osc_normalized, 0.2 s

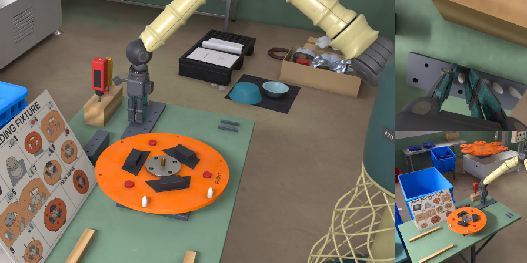R 704 -627 37, 0 0 -100, -65 -76 0, 29. Base. Camera 1308 813 911, -44 -74 -51, -88 46 9

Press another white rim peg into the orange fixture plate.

[0.000, 0.000, 0.000, 0.000, 0.000, 0.000, 0.49, 0.000, 0.000, 0.000]
